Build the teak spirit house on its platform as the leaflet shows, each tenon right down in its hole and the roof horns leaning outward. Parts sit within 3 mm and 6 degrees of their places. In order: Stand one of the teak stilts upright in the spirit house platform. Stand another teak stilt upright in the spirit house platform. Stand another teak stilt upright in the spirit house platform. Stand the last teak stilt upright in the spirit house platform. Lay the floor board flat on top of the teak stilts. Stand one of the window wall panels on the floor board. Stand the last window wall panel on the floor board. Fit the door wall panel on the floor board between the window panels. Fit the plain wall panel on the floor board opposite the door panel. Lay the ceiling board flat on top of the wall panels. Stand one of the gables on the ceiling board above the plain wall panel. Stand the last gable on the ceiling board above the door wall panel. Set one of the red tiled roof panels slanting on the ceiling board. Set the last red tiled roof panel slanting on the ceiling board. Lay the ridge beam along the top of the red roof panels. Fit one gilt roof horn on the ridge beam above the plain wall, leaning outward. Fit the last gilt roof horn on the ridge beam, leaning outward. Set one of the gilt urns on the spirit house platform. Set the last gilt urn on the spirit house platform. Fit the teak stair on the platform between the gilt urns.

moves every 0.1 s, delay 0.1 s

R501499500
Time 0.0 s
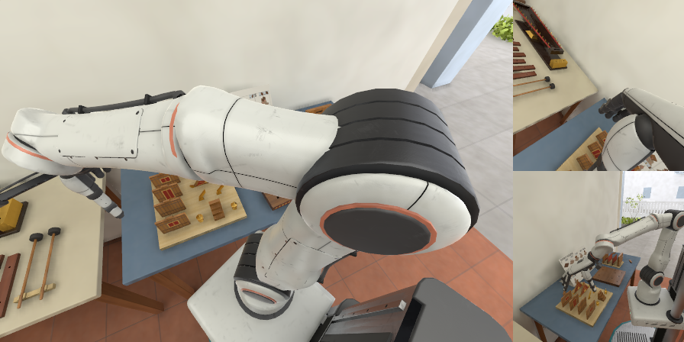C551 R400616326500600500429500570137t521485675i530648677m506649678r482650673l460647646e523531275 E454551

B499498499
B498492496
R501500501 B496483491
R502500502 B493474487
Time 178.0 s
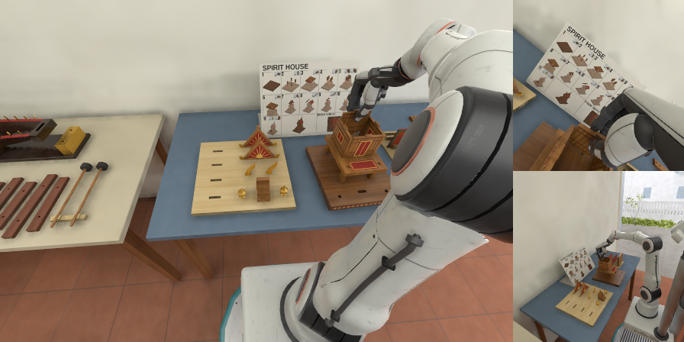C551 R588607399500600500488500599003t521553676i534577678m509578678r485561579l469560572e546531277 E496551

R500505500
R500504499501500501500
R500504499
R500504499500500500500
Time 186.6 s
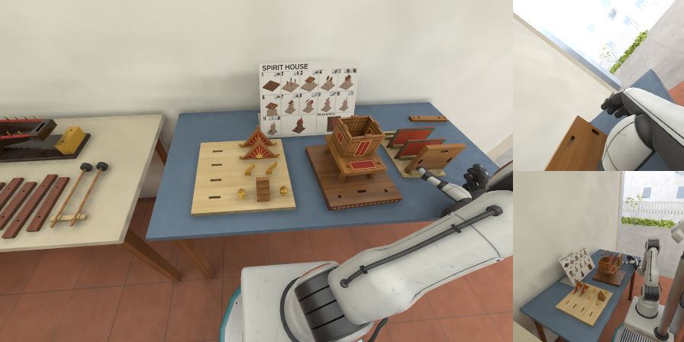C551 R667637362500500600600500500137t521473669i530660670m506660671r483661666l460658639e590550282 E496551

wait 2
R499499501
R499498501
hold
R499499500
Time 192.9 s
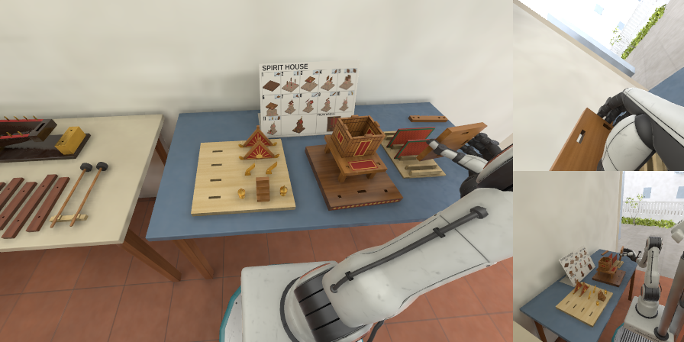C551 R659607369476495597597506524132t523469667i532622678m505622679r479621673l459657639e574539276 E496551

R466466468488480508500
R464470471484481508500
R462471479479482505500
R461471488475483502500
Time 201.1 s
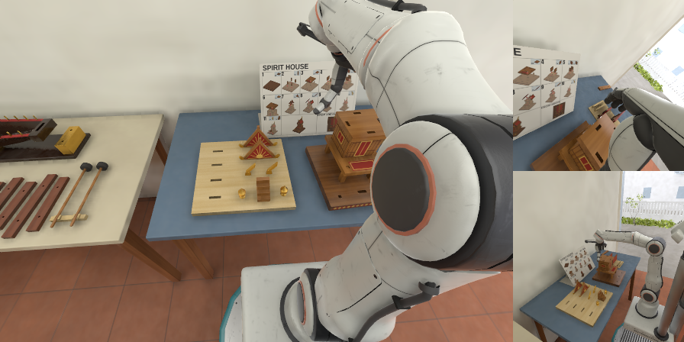C551 R572592395507600501587494550137t522462661i531672663m506673661r482662658l458667630e538530270 E496551

Rt499519511i502481511m502481513r504415437l511397460
Rt500511505i501489505m501485509r502467451l507440440
Rt500504502r501494481l502485456
Rr501500497l501499487
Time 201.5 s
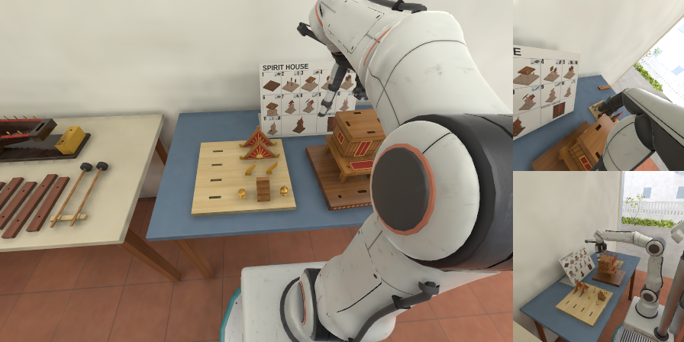C551 R572592395507600501587494550137t522484675i534650677m509651677r485558601l469555595e538530270 E496551

R500499499500499500500t500502501i500497501m500497500r501500493l501501493
R492495501500496500500t500508502i500493501m500492500l501501496
R482491503500493501500t500512501i500488501m500488500
R470496505499489501500t500512501i500488500m500488500
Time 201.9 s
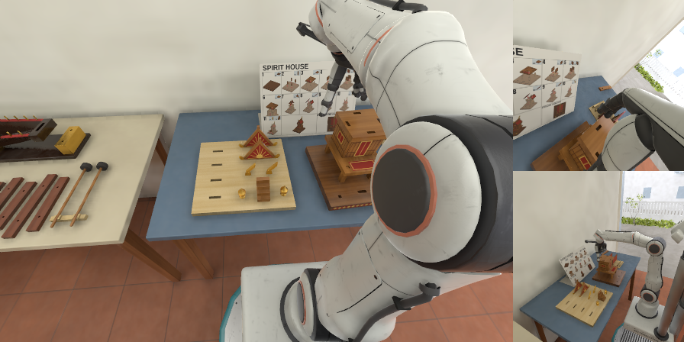C551 R569591395506600501584494553133t522490677i534642678m509644678r486557594l470556585e538530269 E496551

R462505507499485501500t500510500i500490500m500488500
R459512508500483501500t500510500i500489500m500488500
R459514507500481502500t500510500i500489500m500488500
R459515507500479502500t500510500i500490500m500488500
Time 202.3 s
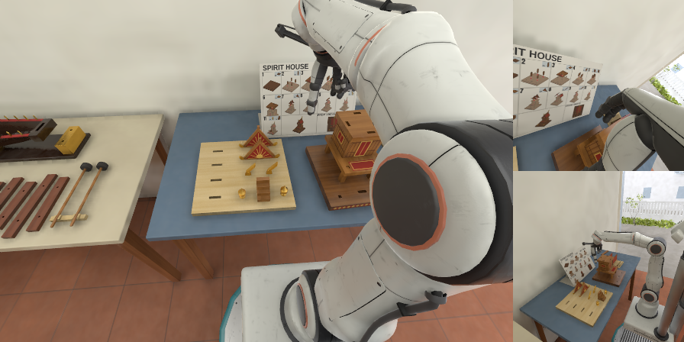C551 R553594399506600501570495571102t522504677i534627678m509628678r486557594l470556584e538530268 E496551

R461515507500479502500t500510500i500489500m500488500
R463516507500479502500t500509500i500489500m500488500
R463517507500479503500t500509500i500489500m500488500
R462517507500479503500t500509500i500488500m500488500
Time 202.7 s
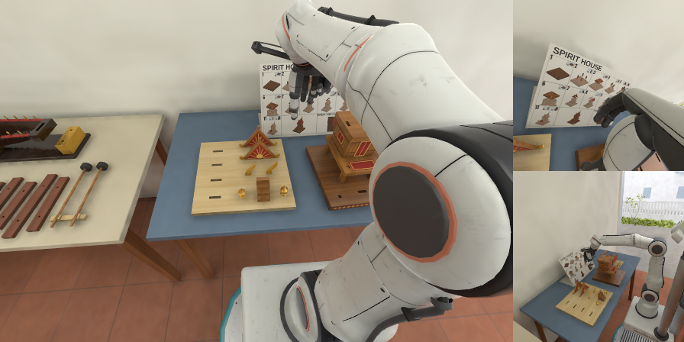C551 R534602403504600501541498591072t522518677i534611678m508610678r486557594l470556584e537530268 E496551

R461517507500479503500t500509500i500487500m500488500
R461517507500480503500t500510500i500488500m500489500
R461518508500481503500t500511500i500494500m500495500
R461519508500482502500t500511500i500496500m500497500
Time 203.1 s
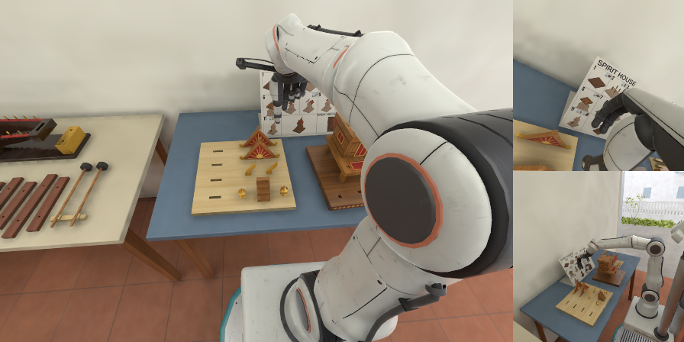C551 R519608406502600500515500599048t522528677i534597678m508597678r486557594l470556584e536530272 E496551

R464519507500484502500t500503499i500496499m500497499
R474519505500488502500t500501500i500499500m500499500
R485519502501493503500t500502500i500499500m500499500
R494513500501497502500t500510498i499497499m500497499r500500497l500500498
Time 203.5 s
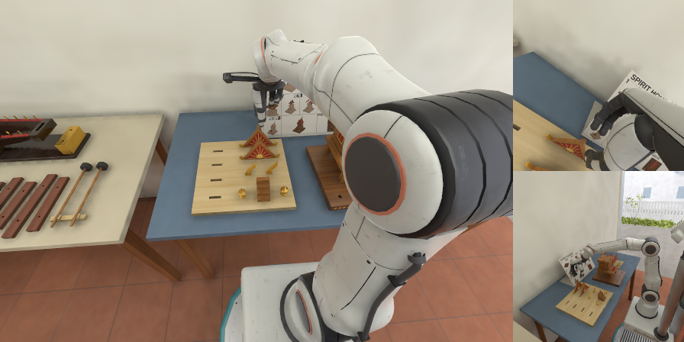C551 R505617409502600499494501600039t522534677i534594678m508595678r486557594l470556584e535531278 E496551

Rt500502500i500500499m501500500r500499500l501500500
Rt499500500i500502500r500500501l500500501
R501499499500500501500m500502501
hold
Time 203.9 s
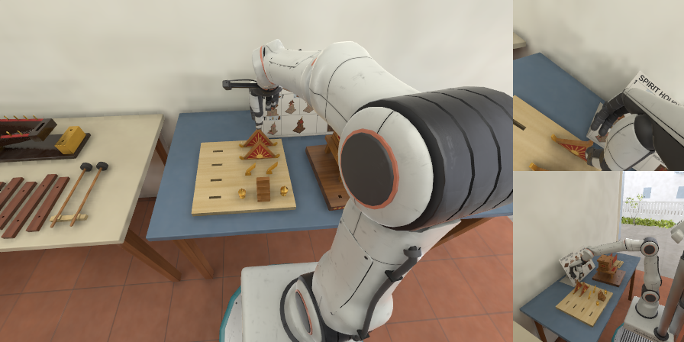C551 R504619409500600500493500600035t521538676i534595678m509595678r486557594l470556584e535531278 E496551

hold
R502510500501501500500t500502500i500498500m500497500
R503522500i500499500m500499500r500500499
R502531499t501509498i500496499m500496498r500500497l501500498
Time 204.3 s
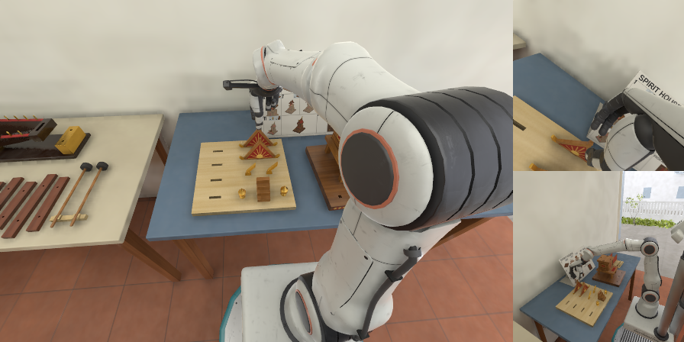C551 R504622409500600500493500600034t521539676i534594678m509594678r486557594l469556585e534531279 E496551

R501532499t500501500i500499500m500499500r500500499l501500500
R501528499501500500500t500506499i500497500m500496499r500500498l501500498
R501520500t499497501i500500501m500500501r500500501l500500501
R501510499t500502500i500499500m500499500
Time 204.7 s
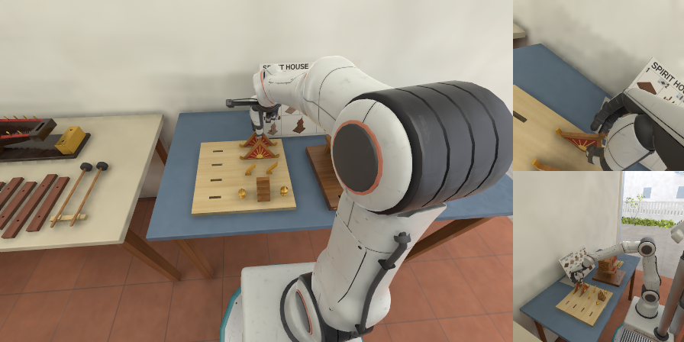C551 R504635409500600501493499600026t522544676i534592678m509591677r486557592l470556583e534532283 E496551

Rt500497501m500501501
Rr500500501
hold
Rt500502500i500498500m500497500
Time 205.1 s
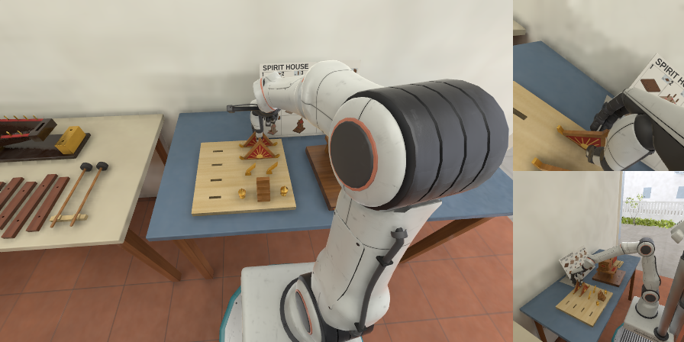C551 R505637409500600501493499600028t521542677i534591678m509591678r486557594l470556585e533532283 E496551

Rt500505500i500496500m500494500
Rt500505500
Rt500504500i500496500m500494500
Rt500504500i500496500m500494500
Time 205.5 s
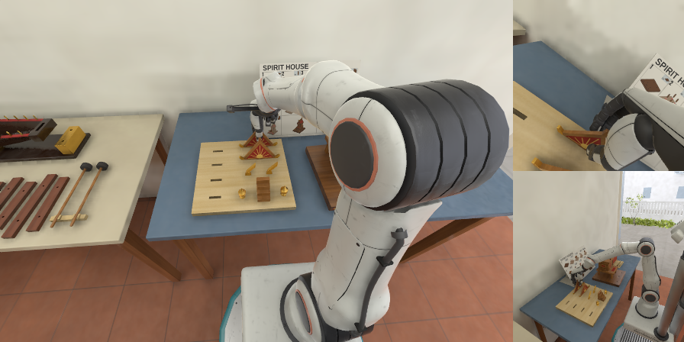C551 R505637409500600501493499600017t522547677i534586678m509584678r486557594l470556585e533532283 E496551

Rt500504500i500496500m500494500
Rt500504500i500496500m500494500
Rt500504500i500496500m500494500
Rt500505500i500496500m500494499
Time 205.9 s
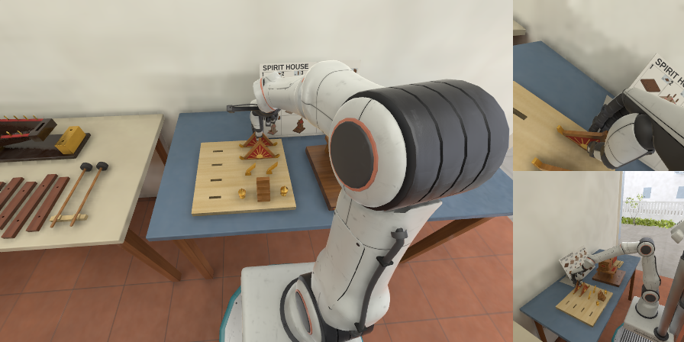C551 R505637409500600501493499600008t522551677i534582678m509578679r486557594l470556585e533532283 E496551

Rt499500500i500495500m500500499
Rt500500499i500495500
Ri500495500
Rt500507498i499499499m500496499r500500499
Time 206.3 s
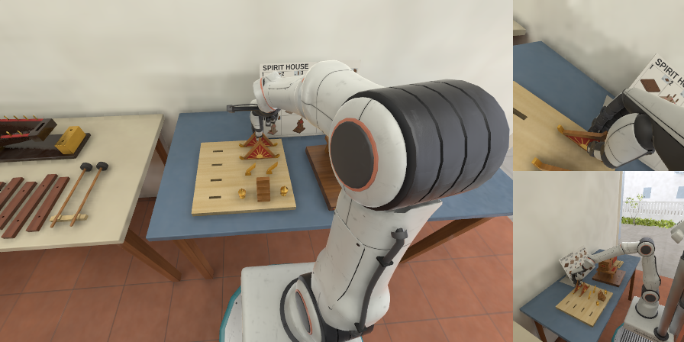C551 R505637409500600501493499600006t521550677i534576678m509578678r486557594l470556585e533532283 E496551

Rt501514497i499498498m500494498r500501496l500500497
Rt502519495i499496498m499492497r500500496l501500496
Ri499493497r500500496l501501496
Rt501515495i498492497m499492496r500500496l501501496
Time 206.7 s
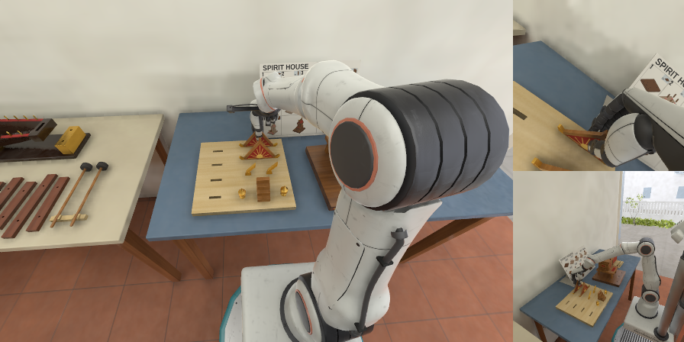C551 R505637409500600501493499600003t522554677i534578678m509577678r486557590l470556581e533532283 E496551

Rm500491496r500500496
Rr500501496l501501497
Rr499501496l500501497
hold
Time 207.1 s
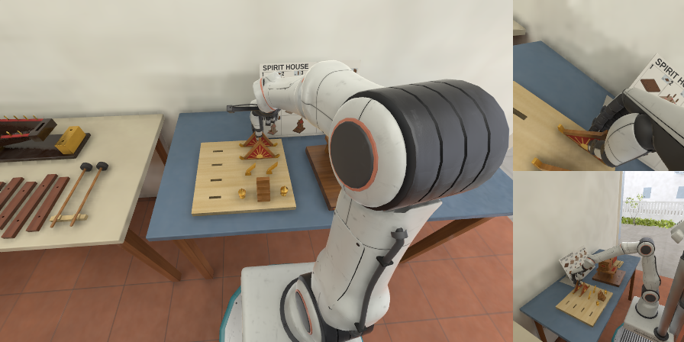C551 R505637409500600501493499600003t522553677i533578678m509577678r486558585l470557577e533532283 E496551

R501498499r499501496l500501497
R501491499
R501484500l500501497
R500479500r500502498
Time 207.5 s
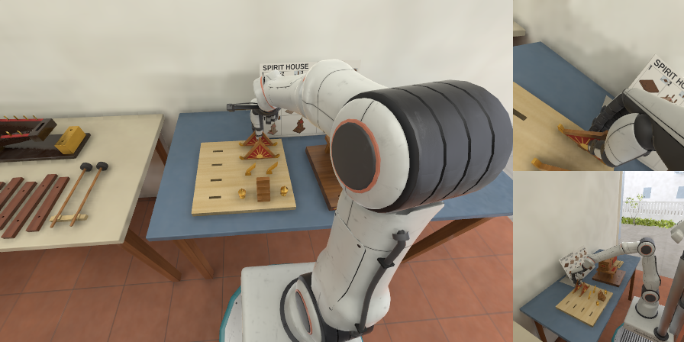C551 R505633409500600501493499600003t522553677i533578678m509577678r486559581l469559573e534532282 E496551

R500479499
R500486499
R501495499
hold
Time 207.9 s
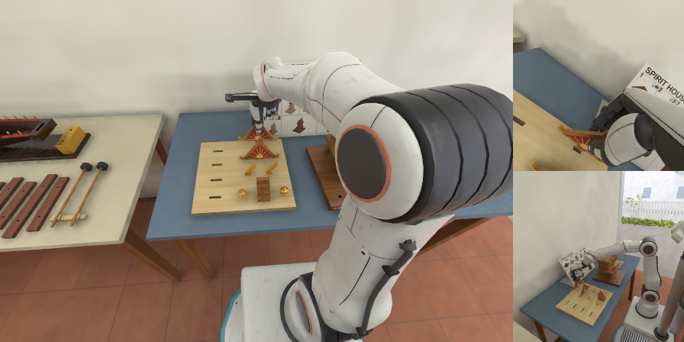C551 R505628409500600501493499600003t522553677i533578678m509577678r486560580l469559572e534532280 E496551

hold
R501486500
R502472500
R505457499500499500500
R509449498
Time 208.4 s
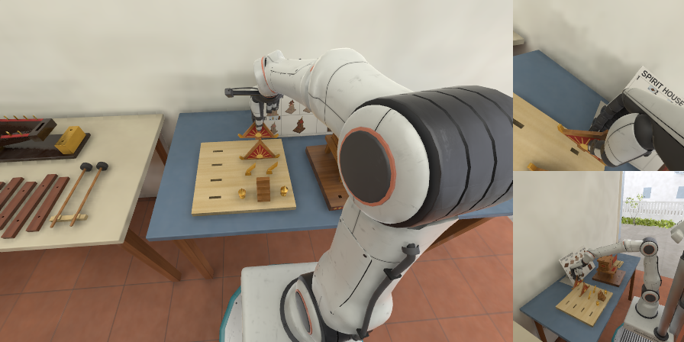C551 R505620409500600501493499600003t522553677i533578678m509577678r486560580l469559572e535531277 E496551

R517444497500499500500
R526444496500498500500
R537450495499498500500
R546457495499498500500
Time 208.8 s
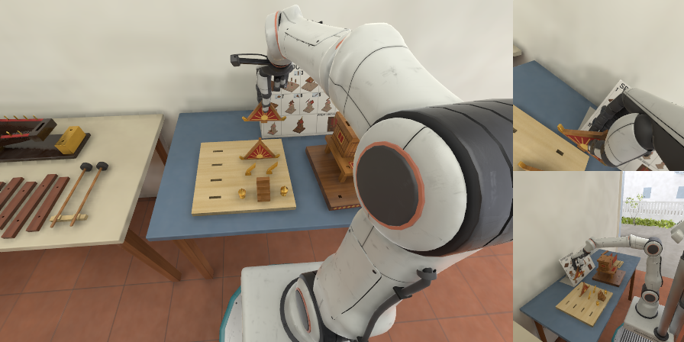C551 R516594408500600502491498600003t522553677i533578678m509577678r486560580l469559572e537530271 E496551

R552468494499498500500
R556476493499498499500
R561483492499498499500
R561488493500498499500m499490495r500501499
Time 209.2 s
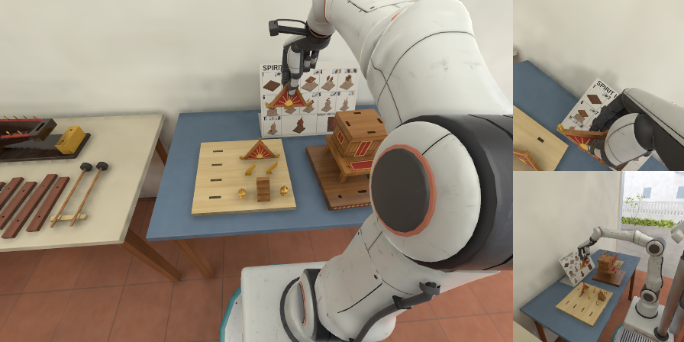C551 R537584405500600501488499599003t522553677i533578678m509577678r486560580l469559572e539530269 E496551

R561491493
R559492493499499499500
R558493493499498499500
R558493493
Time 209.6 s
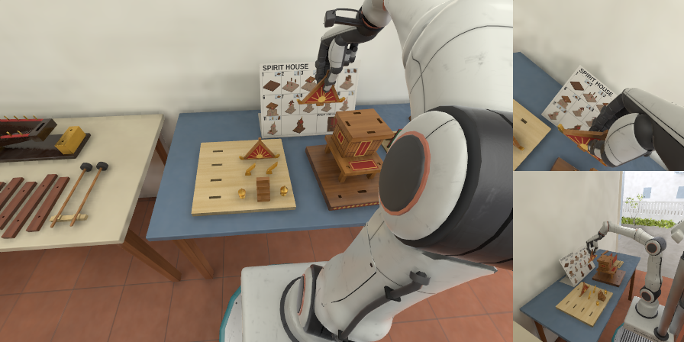C551 R562580402501600501485499599003t522553677i533578678m510577678r486561579l469559572e541530272 E496551

R557494493499499499500
R551497494
R535506496
R517514498500500499500
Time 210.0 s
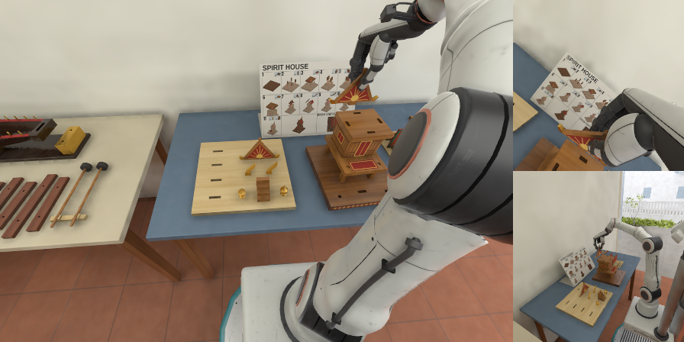C551 R586579399501600501484499599003t522553677i533578678m510577678r486561579l469559572e546532278 E496551

R505512499
hold
hold
hold
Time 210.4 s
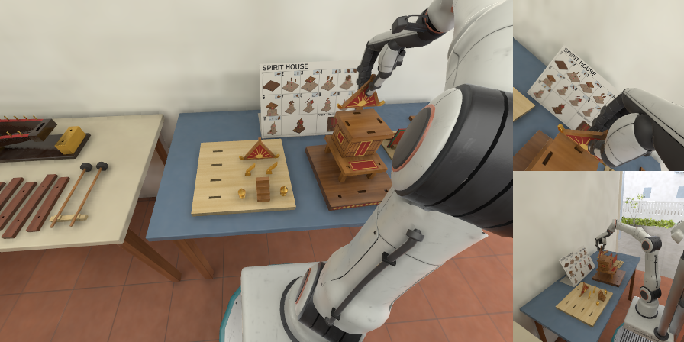C551 R588582399502600501483500599003t522553677i533578678m510577678r486561579l469559572e546532278 E496551

hold
hold
R499499499
hold
hold
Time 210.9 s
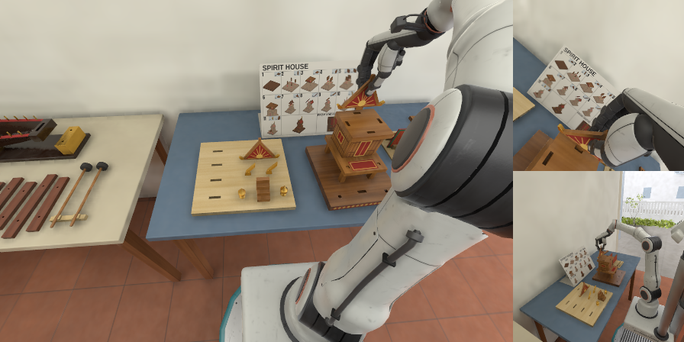C551 R588582399502600501483500599003t522553677i533578678m510577678r486561579l469559572e546532278 E496551

Rt501514496i499493498
hold
R500501499
R501502499500499501500
R501504499
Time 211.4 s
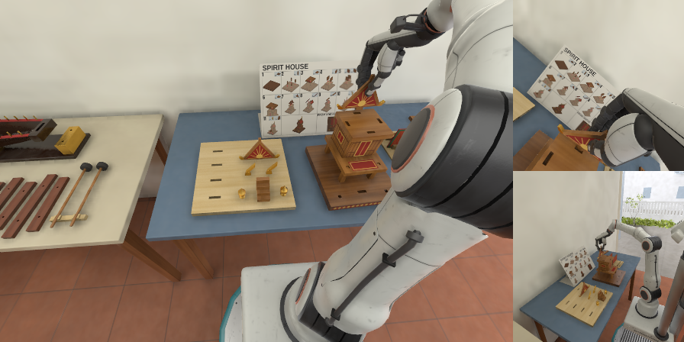C551 R588583399502600501483500599003t522553677i534578678m510576678r486561579l469559572e547532278 E496551

R501504498
R500504498
R500503499
R500504499
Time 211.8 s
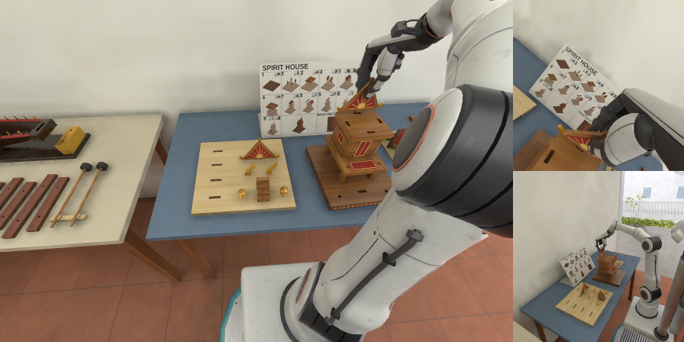C551 R589585399501600501483500598003t522553677i534578678m510576678r486561579l469559572e547532278 E496551

R500505499
R500504499
R500504500
R500504500
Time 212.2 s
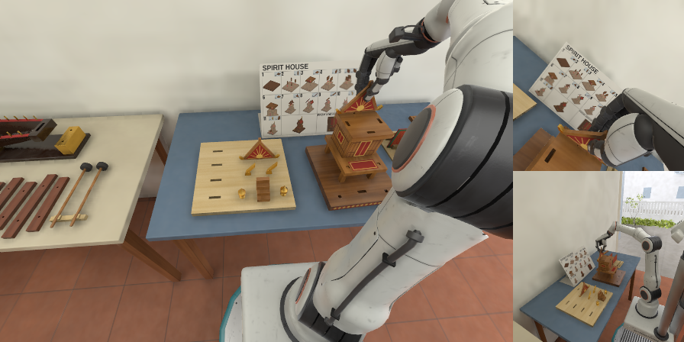C551 R589587399501600500483500598003t522553677i534578678m510576678r486561579l469559572e547532278 E496551

R500505500
R499504500
R500499499
R500499499
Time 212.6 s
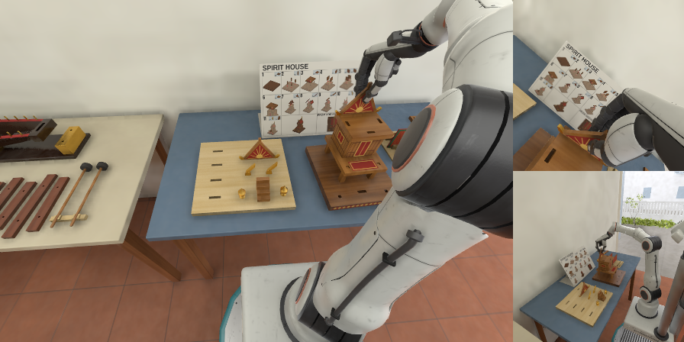C551 R589588399501600501483500598003t522553677i534578678m510576678r486561579l469559572e547532278 E496551

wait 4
Rt501514496i499494498
Rt500507498i499497499m499495498
Rt500499500i500501500m500501500
hold
Rt500499500i500502500m500502500
Rt500498500i500502500m500502500
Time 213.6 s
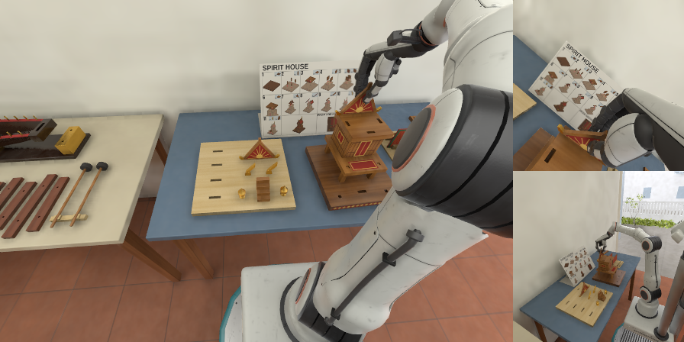C551 R589588399501600501483500598008t522550677i534580678m509579678r486561579l469559572e547532278 E496551

Rt500497500i500503500m500503500
Rt500492500i500508500m500510500r500499502l500499502
Rt500495500r500497509l501497508
Rr500498507l501498506
Ri500502500l502497505
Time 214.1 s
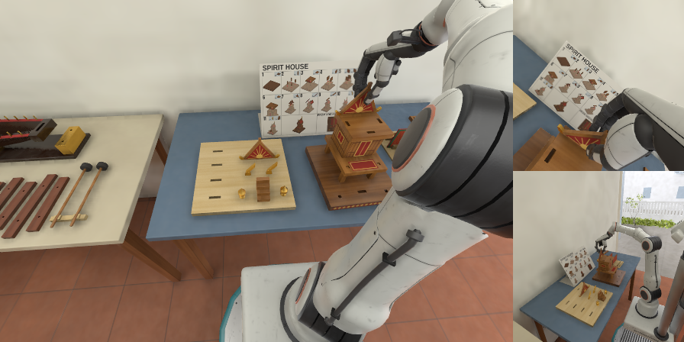C551 R589588399501600501483500598023t522544677i534588678m509588678r486558586l469556578e547532278 E496551

Rr500498505l501498504
hold
Rr500498504
Rr500500503l500501502
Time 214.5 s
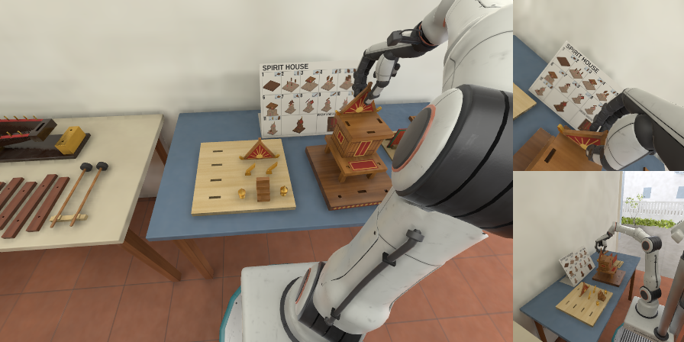C551 R589588399501600501483500598023t522544677i534589678m509589678r486556591l470554582e547532278 E496551

hold
Rl500501502
Ri500499500m500499500
R500492499t500495500i500505500m500505500
R499481499t500494500i500507500m500507500
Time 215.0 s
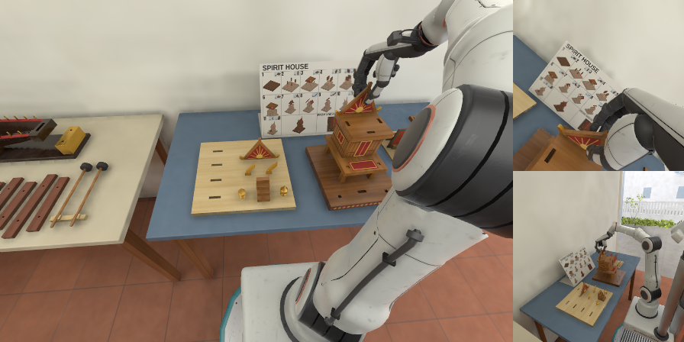C551 R589587399501600500483500598025t522543677i534589678m509589678r486557593l469555584e547532278 E496551

R500471499
R499468499500499500500
R489475498500500500500
R472488496
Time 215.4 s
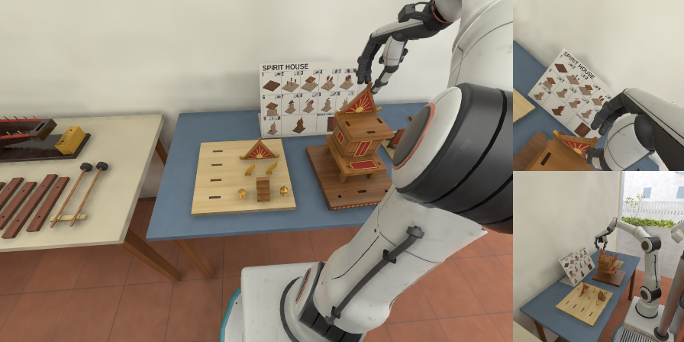C551 R587576399501600501482499598036t521538677i534595678m509595678r486557593l469555584e546532278 E496551

R456504495500501500500
R448515494500501500500
R443522493500502500500
R441525492500502500500
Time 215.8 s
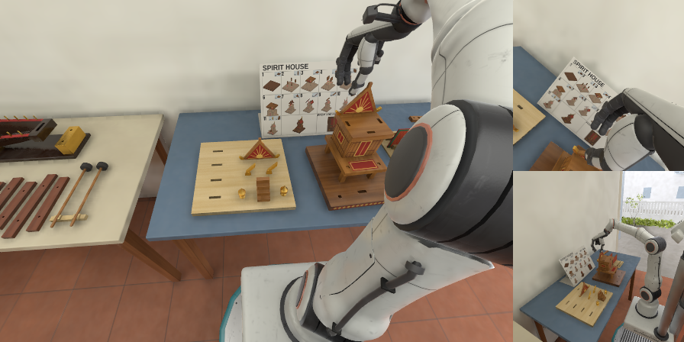C551 R566581397502600500485500599036t522538677i534595678m509596678r486557593l469555584e540530268 E496551

R440525493500502501500
R439526493500502501500
R441525493500502501500
R440526492500502501500
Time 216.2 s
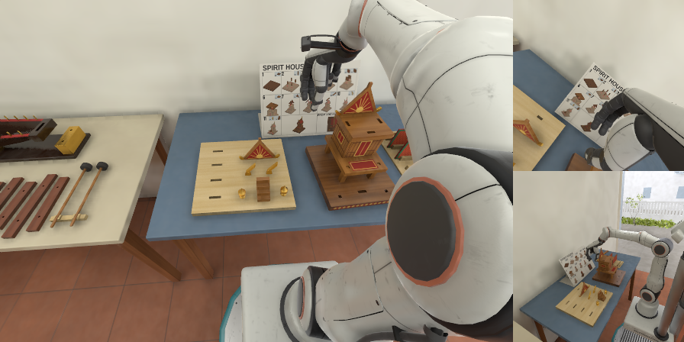C551 R539592394501600500488500599036t522538677i534595678m509596678r486557593l469555584e538530259 E496551

R440528493500502501500
R442529493501502501500
R446532494501502501500
R453536494
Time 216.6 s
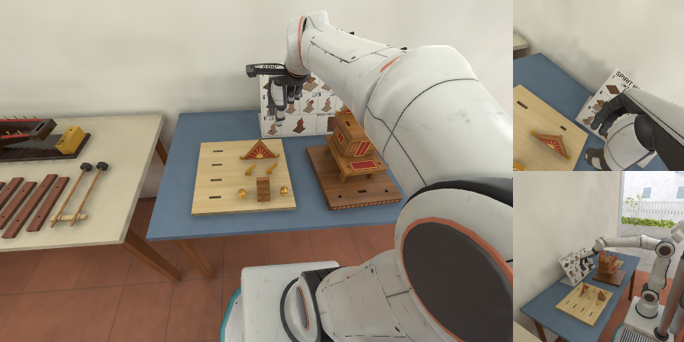C551 R511607392502600501492500600036t522538677i534595678m509596678r486557593l469555584e539530258 E496551

R469536496500501502500
R487532498
R498521500
R502509500
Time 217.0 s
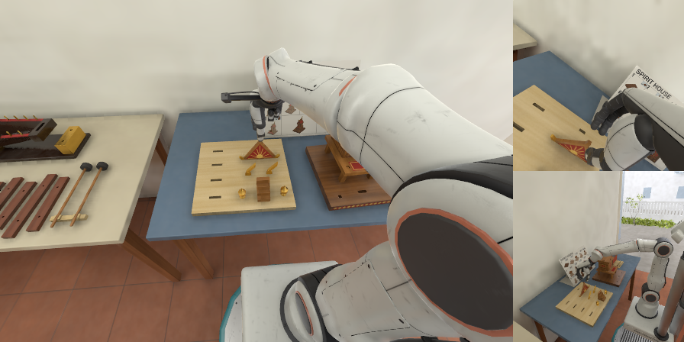C551 R505619391501600500492500600036t522538677i534595678m509596678r486557593l469555584e539530261 E496551

hold
hold
hold
hold
hold
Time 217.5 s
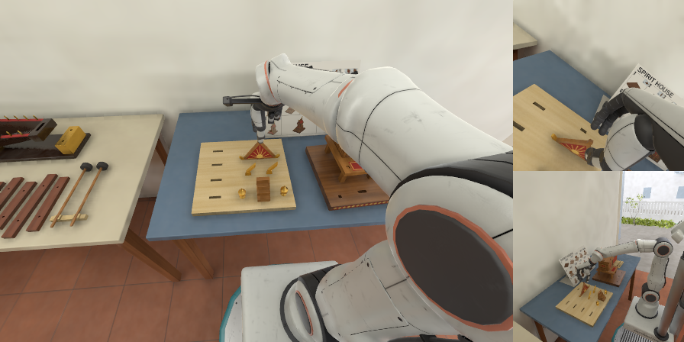C551 R505619391500600500492500600036t522538677i534595678m509596678r486557593l469555584e539530261 E496551

R502499500
hold
hold
R501501500t500503500i500499500m500499500
R501510501500501500500t500505499
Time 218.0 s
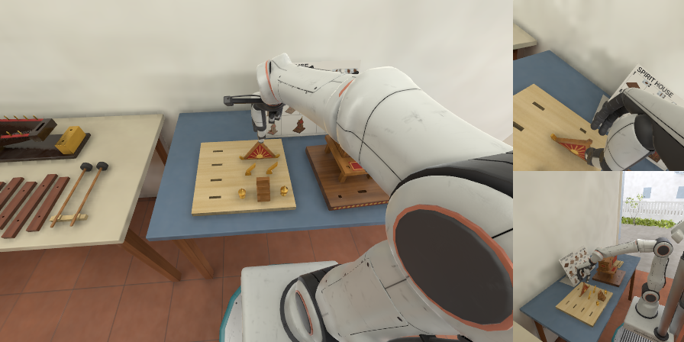C551 R506619391500600500492500600036t522538677i534595678m509596678r486557593l469555584e539530261 E496551

R501521501t500508498i499497499m499497499r500501499l501500499
R500529501t500501500i500499500m500499500r500501500l501500500
R500531500t500503499i500498499m500498499r500500499l500500499
R501529499t500506499i500497500m500497499r499501496l500501497
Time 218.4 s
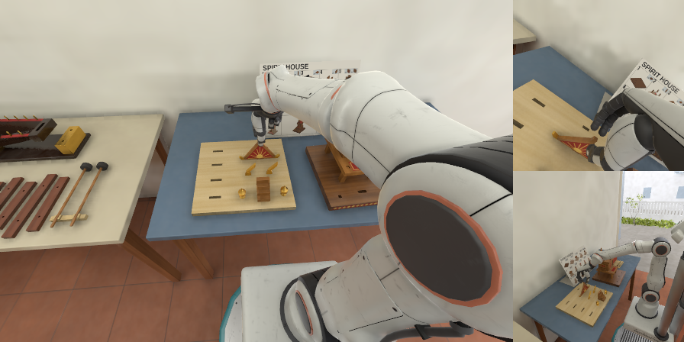C551 R506629392500600500493500600029t522544676i534593678m509594678r486557593l470556584e538530266 E496551

R501520499t501509497i499496499m500495498r500500496l501500496
R501510500t500506498r500500496l501501496
Rt499492502i500501501m500501501r500500503l500500503
Ri501502501r500500503l500500503
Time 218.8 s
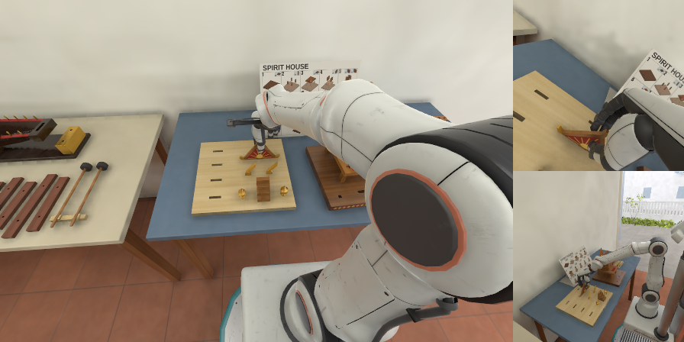C551 R506637392500600500493500600019t522550674i533590677m509589676r486557589l470556581e537530268 E496551

hold
Rt500501500i500498500m500498500r500500502l500499502
Rt500506500i500495500m500496500
Rm500496500
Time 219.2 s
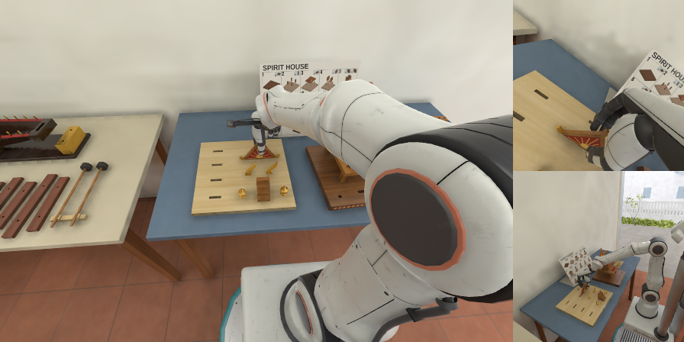C551 R506637392500600500493500600026t521543677i534590678m509590677r486557593l470555584e537530268 E496551

Rt500504500i500495500m500496500
Rt500504500i500495500m500496500
Rt500504500i500495500m500496500
Rt500504500i500495500m500496500
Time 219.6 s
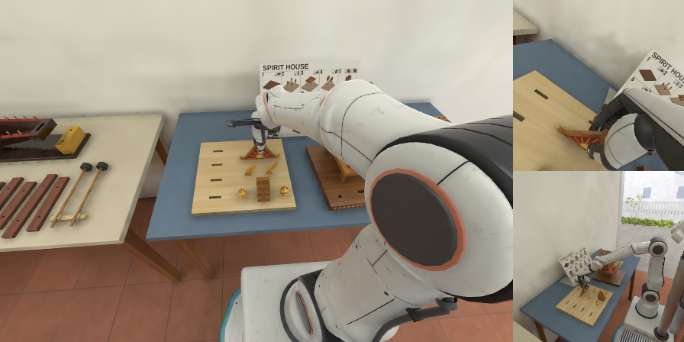C551 R506637392500600500493500600013t521550677i534583678m509585678r486557594l469555585e537530268 E496551

Rt500504500i500495500m500496500
Rt500504500i500495500m500496500
Rt500499500i500499500m500496500
Rt500500499m500495500
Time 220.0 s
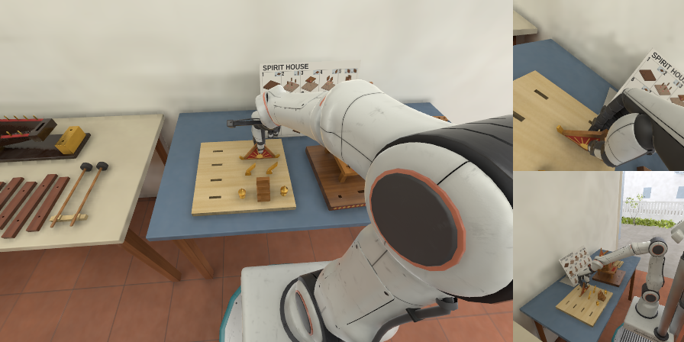C551 R506637392500600500493500600006t521553677i534579679m509580678r486557594l469555585e537530268 E496551

Rt500505499i499497499m500499500
Rt501512497i499494498m500498498r500500497l501501497
Rt501517495i498492497m499496497r500500496l501501496
Rt502517495i498491497m499494497r500500496
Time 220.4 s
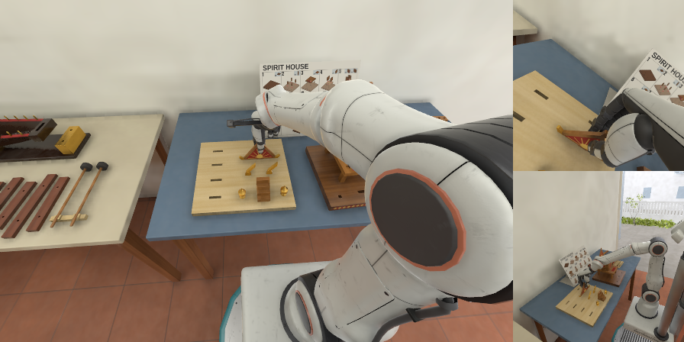C551 R506637392500600500493500600004t521554677i534578678m509579678r486557592l470556583e537530268 E496551

Rm499493497r500500496l501501496
Rt502515495r500500496
Rr500501496l501501497
Rr499501496l500501497
